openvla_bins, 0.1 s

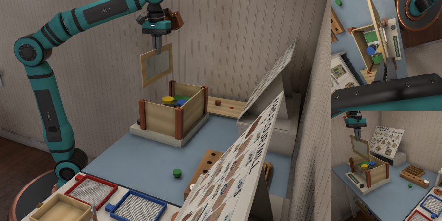R -34 -246 1115, 3 90 42, -87 -19 46, 4. Base. Camera 616, -2 -90 -44

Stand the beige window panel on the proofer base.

128 136 135 128 128 128 1 128 128 128
